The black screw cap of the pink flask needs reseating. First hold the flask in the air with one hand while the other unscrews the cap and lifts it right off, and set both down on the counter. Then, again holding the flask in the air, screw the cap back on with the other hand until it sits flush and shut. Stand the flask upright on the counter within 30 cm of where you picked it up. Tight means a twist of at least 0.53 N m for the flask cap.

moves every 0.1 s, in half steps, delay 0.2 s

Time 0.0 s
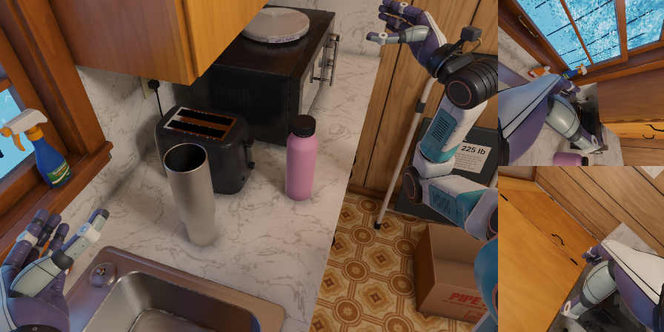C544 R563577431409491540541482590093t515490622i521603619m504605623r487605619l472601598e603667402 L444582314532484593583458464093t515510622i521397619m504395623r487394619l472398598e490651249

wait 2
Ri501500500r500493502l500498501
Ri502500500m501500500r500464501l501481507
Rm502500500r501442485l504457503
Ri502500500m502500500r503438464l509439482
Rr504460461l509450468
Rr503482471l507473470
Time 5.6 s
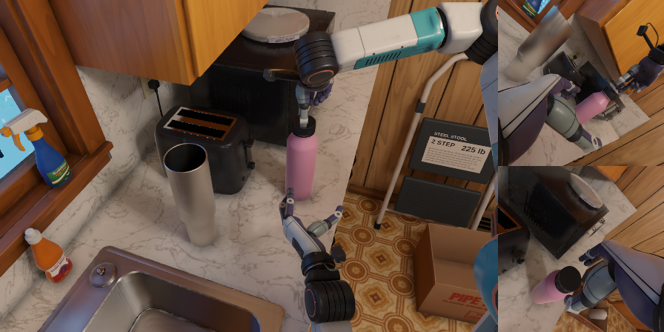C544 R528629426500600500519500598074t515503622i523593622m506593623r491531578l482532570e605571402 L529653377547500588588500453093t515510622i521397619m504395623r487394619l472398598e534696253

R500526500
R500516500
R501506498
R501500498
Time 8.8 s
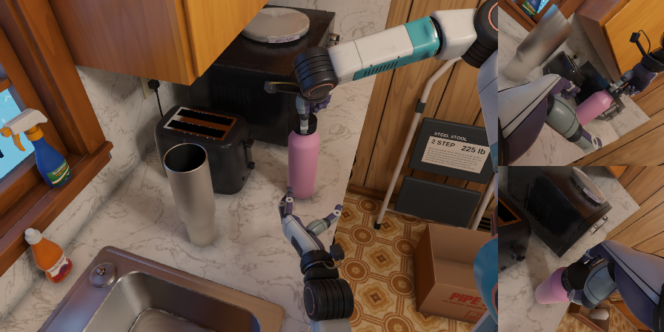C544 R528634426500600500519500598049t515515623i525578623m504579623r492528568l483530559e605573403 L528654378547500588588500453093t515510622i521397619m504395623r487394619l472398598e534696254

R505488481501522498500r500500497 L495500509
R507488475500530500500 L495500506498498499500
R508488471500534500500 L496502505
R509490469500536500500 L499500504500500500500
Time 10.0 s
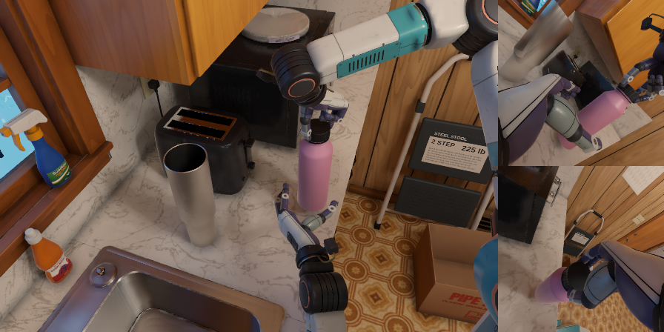C544 R533627408500600500575500566049t514515623i525578623m504579623r492528564l483531557e593562394 L526654382547500588588500453093t515510622i521397619m504395623r487394619l472398598e533695257

R511492470498534499500
R508492473498532499500
R506492479500524500500
R503494487500516500500
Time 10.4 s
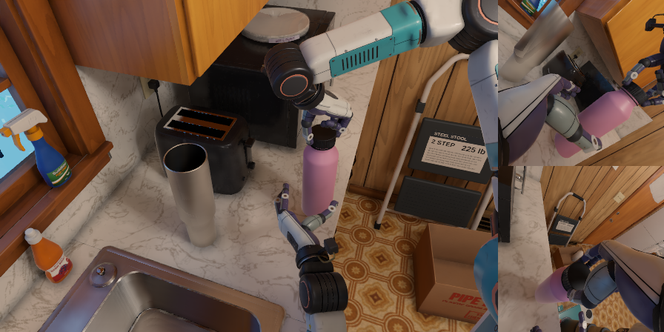C544 R535626401500600500590500543049t514515623i525578623m504579623r492528564l483531557e590560392 L526654382547500588588500453093t515510622i521397619m504395623r487394619l472398598e533695257

R503496492
hold
hold
R501496498
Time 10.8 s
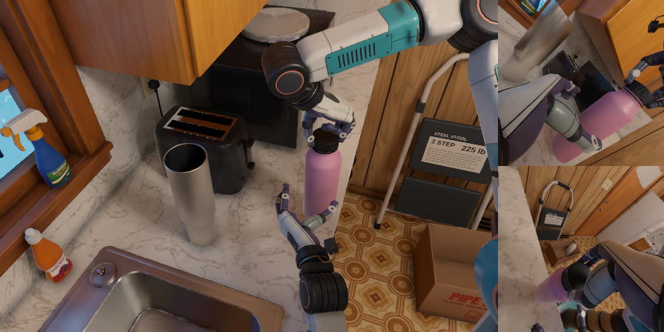C544 R536625398500600500595500531049t514515623i525578623m504579623r492528564l483531557e589559390 L526654382547500588588500453093t515510622i521397619m504395623r487394619l472398598e533695257

hold
hold
hold
hold
hold
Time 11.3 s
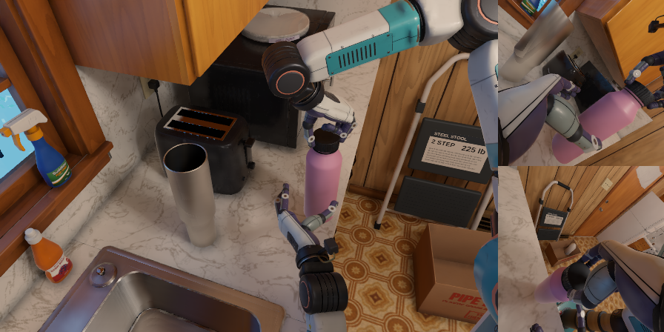C544 R536625398500600500595500531049t514515623i525578623m504579623r492528564l483531557e589559390 L526654382547500588588500453093t515510622i521397619m504395623r487394619l472398598e533695257

Rt506548478i496471494m501473491 L510498510
L517498524e508498525
L524500534e504494531
L526500541e501490534
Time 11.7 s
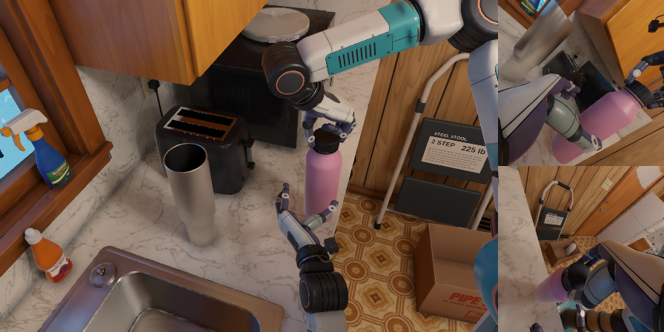C544 R536625398500600500595500531049t515515623i524578623m505579623r492528564l483531557e589559390 L527654383547500588588500453093t515510622i521397619m504395623r487394619l472398598e534695258

L526498541e500488536
R501498498 L524498540e497486533
L521500537e495486532
L520498536e495484532
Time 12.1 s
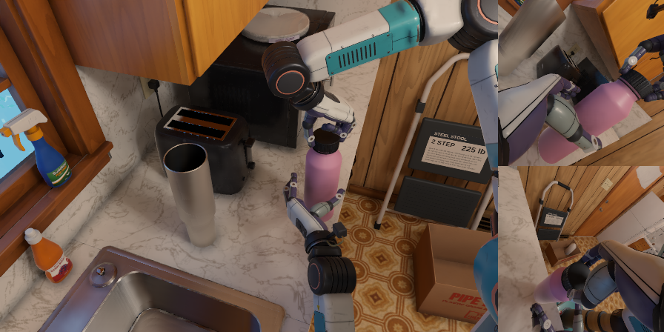C544 R536625398500600500595500531049t515515623i523579623m506579623r492528564l483531557e589559390 L532654391547500588588500453093t515510622i521397619m504395623r487394619l472398598e534693265

L519498531e493484528
L514498524e491486521
L510500513e494492511
hold
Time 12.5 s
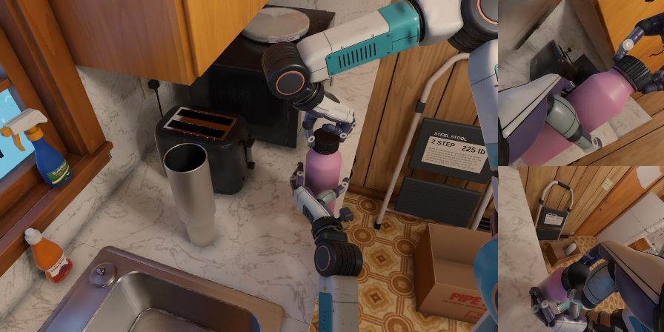C544 R536625398500600500595500531049t515515623i523579623m506579623r492528564l483531557e589559390 L537654399547500588588500453093t515510622i521397619m504395623r487394619l472398598e533690272

hold
hold
hold
Lt500498500i500501501m500502500r500502500l500501501
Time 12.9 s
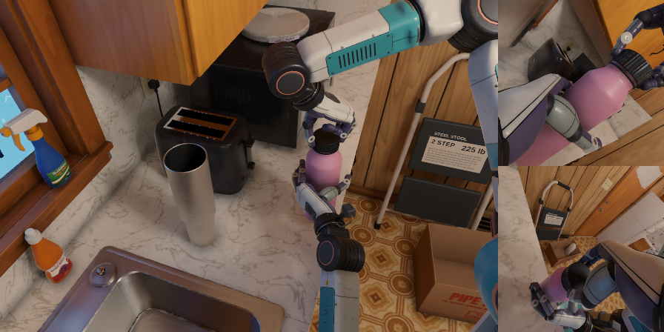C544 R536625398500600500595500531049t515515623i523579623m506579623r492528564l483531557e589559390 L538655401547500588588500453093t515510622i521396619m504395623r487394619l472398598e532689273

Lt500495500i500504501m500505500r500505500l500503502
Lr500505500
Lt500495500i500503501m500505500r500505500l500503502
Lt500495500m500505500r500505500l500504502
Lt500495500m500505500r500505500
Lt500495500i500497499m500505500r500504500l500503502
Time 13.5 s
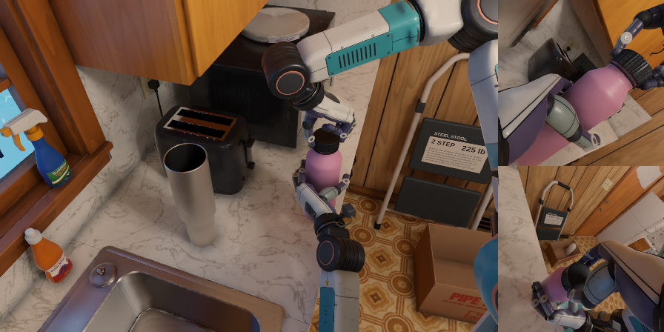C544 R536625398500600500595500531049t515515623i523579623m506579623r492528564l483531557e589559390 L538655401547500588588500453089t515504622i521400620m504401623r488401620l472402600e532689273

Lt500495500m500505500r500504500l500503501
Lt500496500i500497499m500505500r500504500
L500498500t500496500m500505500r500504500l501502501
Lt500497500m500505500r500504500l500499500
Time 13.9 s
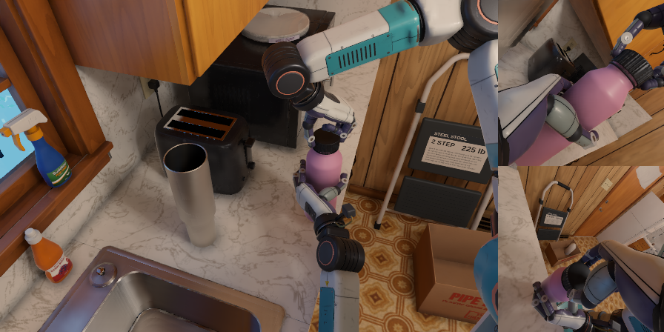C544 R536625398500600500595500531049t515515623i523579623m506579623r492528564l483531557e589559390 L538655401547500588588500453081t515498622i521398619m504407623r488406620l472406602e532689273

Lt500499500m500505500r500504500l500495498
Lt500502500m500505500r500504500
Lm500505500r500504500
Lm500505500r500505500
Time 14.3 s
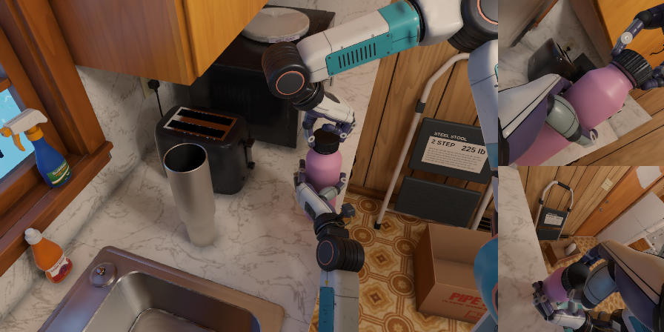C544 R536625398500600500595500531049t515515623i523579623m506579623r492528564l483531557e589559390 L538654401547500588588500453077t515496622i521397619m504413623r488411620l472404601e532689273

Lm499500500r500499500
Lt501480499i500509502m500504499r500497500l500501500
Lt502460494i499519504m500509498r500496500l500502501
Lt504449486i499527504m501516497l500501501
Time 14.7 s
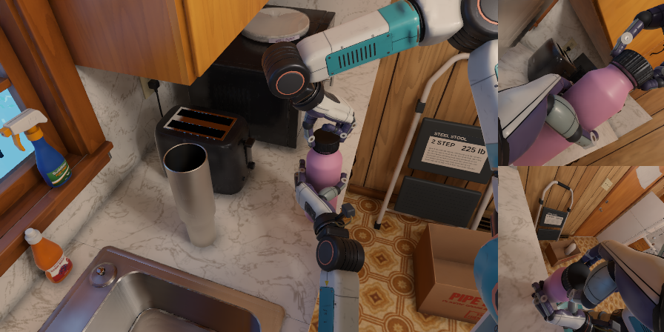C544 R536625398500600500595500531049t515515623i523579623m506579623r492528564l483531557e589559390 L538654401547500588588500453077t515498622i521397619m504416623r488413620l472402600e532689273

Lt504454487i499521502m500519496r500510500l500498499
R501496498500496500500 Lt505450483i500525502m501525495r500507500l500501500
R501496498500478500500 Lr500507500l500502501
R501496498500452500500 Lt504449482m501523495r500506500l500501500
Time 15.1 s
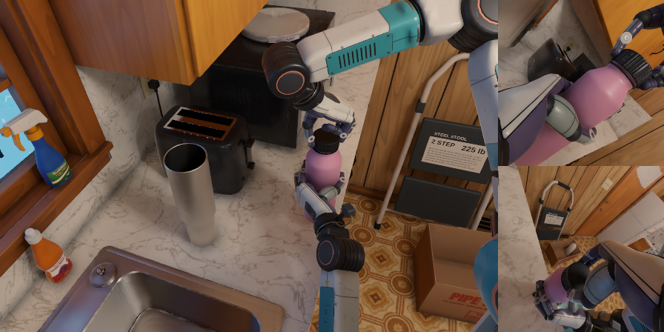C544 R536625398500600500595500531049t515515623i523579623m506579623r492528564l483531557e589559390 L538654401547500588588500453066t515492622i521407622m504416622r488413620l472402601e532689273

R501496498500426500500t501548477i498470493 Li499521502m500521496l500498499
R501496498500406500500t496548477m501476491e552514521 Ll500499500
R500496500502398501500t489548477m502478492 Li500523502l500498499
R500496500502396501500t482548478m502481494
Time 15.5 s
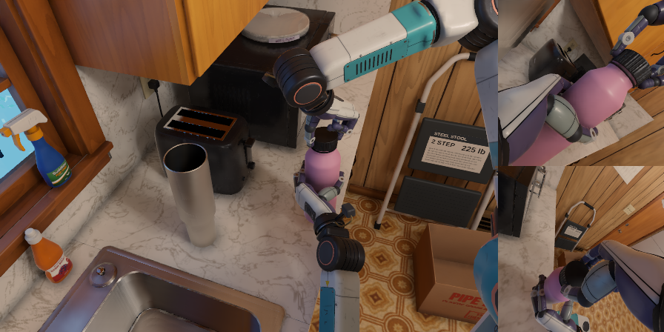C544 R536625398501600499574500568046t531515622i521579623m504574622r492528564l483531557e594559391 L537655401546500589589500454067t517493623i521405622m503417622r487415619l472403601e533689273

R500494497500394500500 Lt501447481i500527502l500501501
R500496497500394500500t487548477m501477492
R503498500500396500500t497546479m499471490e586600553
R503498500500398500500t505544480m498468489 Li500521501r501505500l500502501
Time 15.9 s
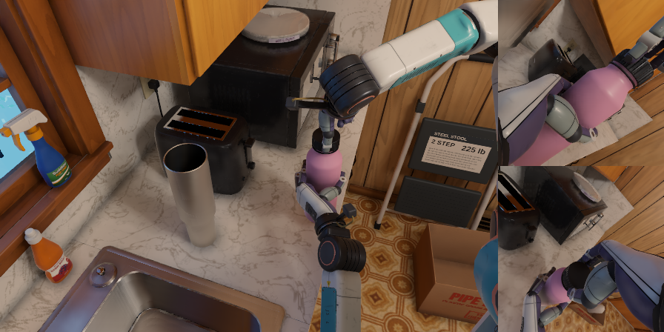C544 R536625398501600499505500600049t512517622i524580623m507581624r492528564l483531557e610566398 L538654401546499589589500454067t515493623i521406622m504417623r487414620l472403601e534689274

R503498500502398501500t511543481m497467488
R501498498500398500500t514543481m498466488
R501498498500400500500t516544481 Lm501522495l500502501
R500498500500400500500
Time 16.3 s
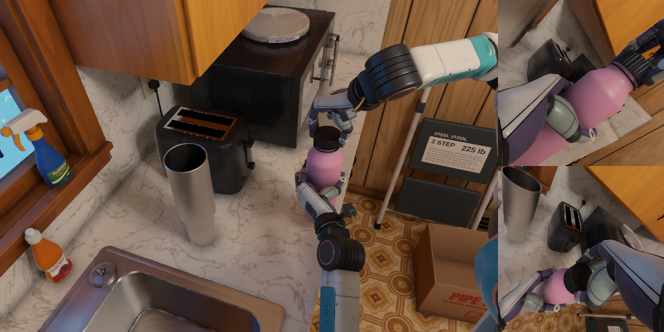C544 R536625398500600500432500574047t502518621i525578623m508582624r492528564l483531557e626591409 L538654401547500588588500453065t515493623i522408622m504417623r488414619l472404601e533689273

R500498500500398500500t515545480m496468489
R501496498500398500500
R501496498500398500500t514546479
R501498498499398502500
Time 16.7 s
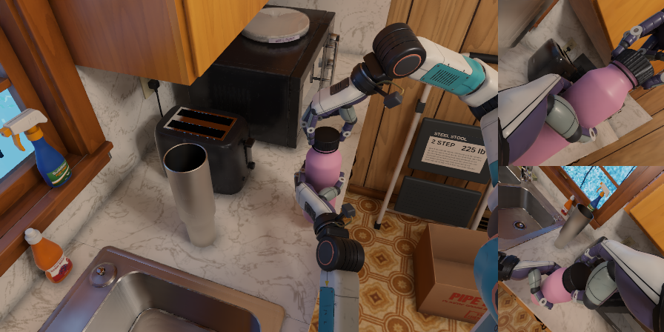C544 R536625398501600500400501506048t509516622i525578623m508581624r492528564l483531557e630615413 L538655401547500588588500453065t515493623i522408622m504417623r488414619l472405602e532689273

R501498498499398502500e485428496
R501498498499398502500
R500498497499398502500
R500496497499398502500m499472490
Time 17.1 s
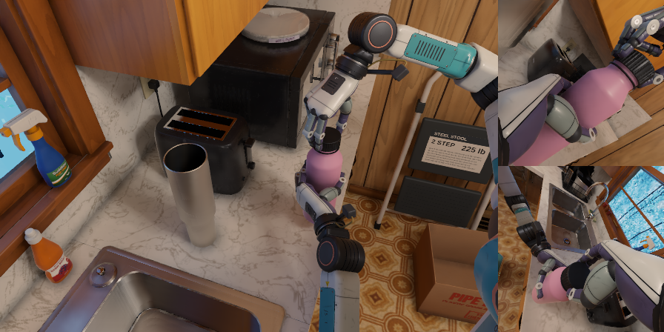C544 R536625398501600500425501434049t516515623i524579623m507579624r492528564l483531557e628606412 L538655401547500588588500453065t515493623i522408622m504417623r488413619l472405602e533689273

R501496498500398500500
R501496498500398500500
R500496497500398500500
R500496497500398500500
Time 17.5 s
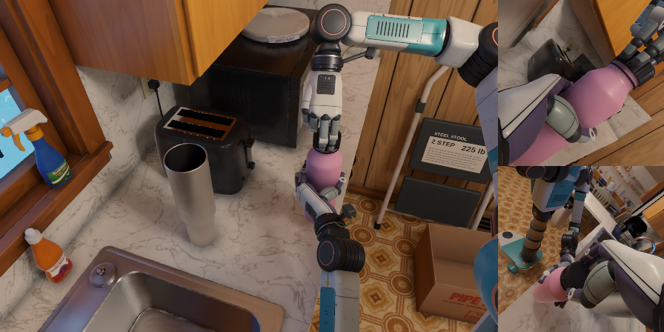C544 R536624398500600501493501400049t518515623i524579623m507579624r492528564l483531557e614588410 L538654401547500588588500453065t515493623i522408622m504417623r488413619l472405602e533689273

R501496498500398500500 L501502498
R501496498500402500500t502548477m499473490e442452470 L501504498e490494497
R501496498501420498500e456432455 L501502498e484490498
R501494498501440498500e472438458 L501500498i499520502r500506500l501502501e486492499
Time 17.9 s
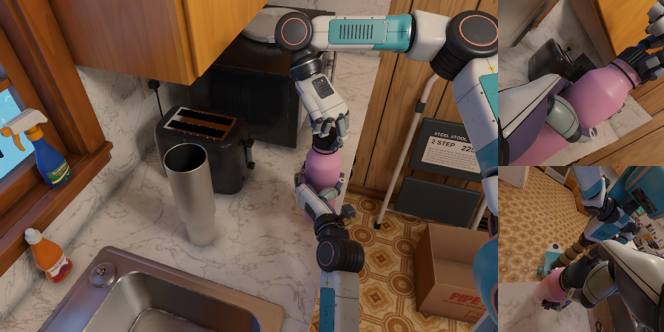C544 R536624398500600500565500424049t518515623i524579623m507579623r492528564l483531557e596581407 L538655401547500588588500453065t515493623i521408622m504417623r488413619l472405602e533689273

R503498500500468500500
R503500502502490501500
hold
hold
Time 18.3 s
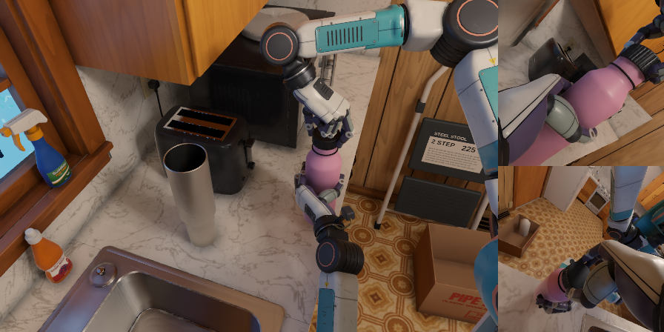C544 R536623398500600500588500453049t518515623i524579623m506579623r492528564l483531557e590570400 L538656401547500588588500453068t515493623i521404621m504417623r487414619l472405602e531688273

Rt501548477
hold
hold
L501496498
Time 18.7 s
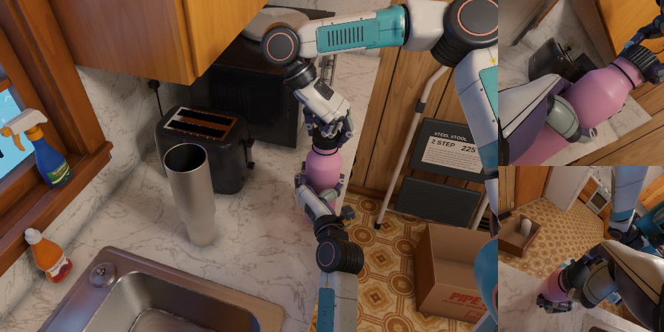C544 R536624398500600500588500453049t517515623i524579623m506579623r492528564l483531557e590570400 L538656401547500588588500453068t515493623i521403621m504417623r487414619l472405602e531688273

hold
hold
hold
R500490497500506500500e501490493
R501480498500514500500e502484488
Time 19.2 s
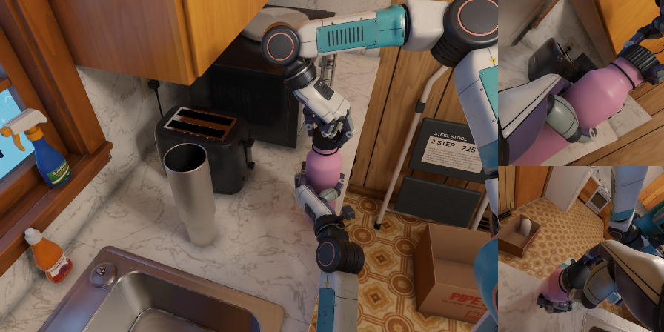C544 R536624398500600500588500453049t515515623i524579623m506579624r492528564l483531557e590570400 L538656401547500588588500453068t515493623i521403621m504417623r487414619l472405602e531688272

R502468501500522500500e506482487
R505464507500530500500e510480485
R513470523500530500500e514478486
R520478542500528500500e514480488 L503496500
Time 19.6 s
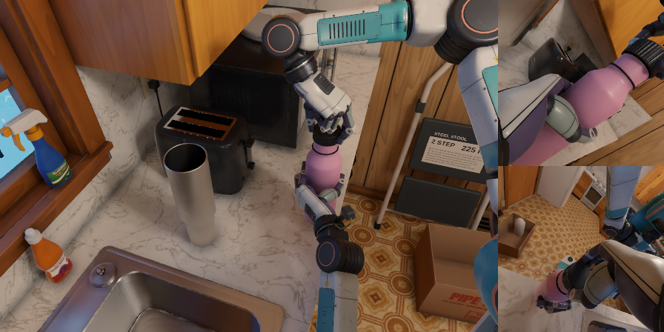C544 R536620398500600500583500445049t515515622i524579623m506579624r492528564l483531557e590567398 L538656401547500588588500453068t515493623i521403621m503417623r487414619l472405602e531688273

R530488565500530500500e512482489
R538498584500532500500e506488489 L500502500
R540520588500532500500e510514510 L500512500e492500497
R538542581502530501500e520542536 L500522500502500501500e489498491
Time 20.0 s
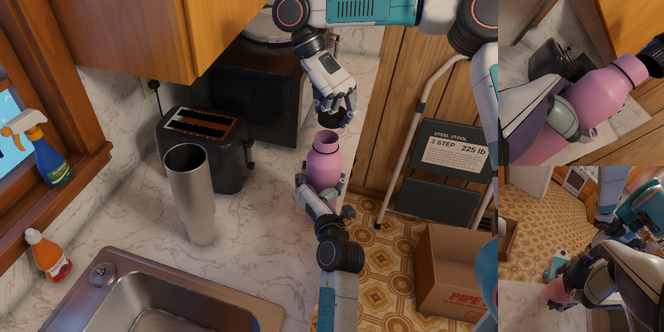C544 R540615407500600500568500427049t514515622i524579623m506580624r492528564l483531557e593563395 L538655401547500588588500453068t515493623i521403621m503417623r487414619l472405602e531688273

R530570565501526498500e524554544 L500526500503500502500e492500491
R522588546501524498500e519550538 L501528498503500502500m501521496l499501500e495502491
R515596530501522498500e515544530 L501524498e499502492
R513598523502520501500e512544527 L500520497502500501500e502502494
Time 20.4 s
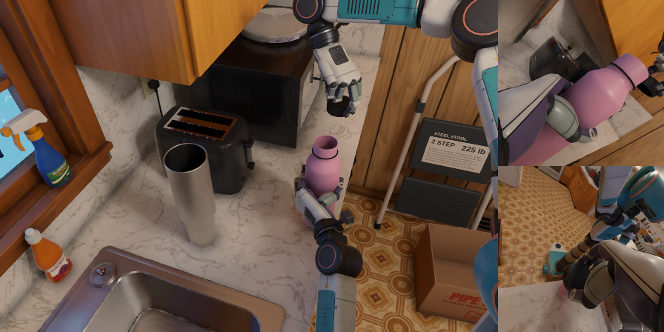C544 R548624425500600499549500413049t514515622i524579623m506580624r492528564l483531557e597570401 L538660402547499588588501453068t515493623i521403621m503417623r487414619l472405602e529688271

R511600522502520501500e518556532 L501516498e501502496
R511602522500520500500 L500514500e497500498
R508602516502518501500t506547478m499471490 L500510500e494498498
R505602509502514501500e510560523 L500508497e494498498
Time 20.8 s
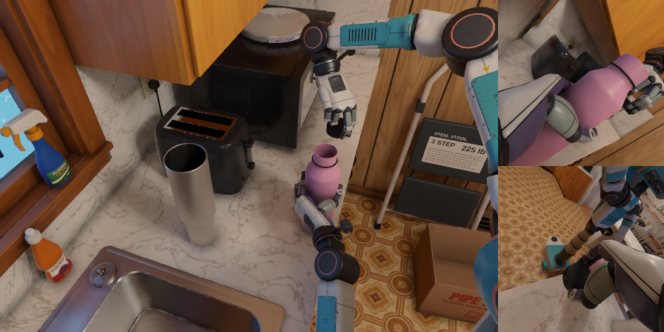C544 R551646431500600500534500406049t514515622i524579623m506580624r492528564l483531557e600581408 L538665401547498588588503453068t515493623i521403621m503417623r487414619l471405602e530689270

R503602505502512501500 L501504498
R503602505502512501500
R502592501500510500500e497552513 L500502500
R501578498500508500500e497546510
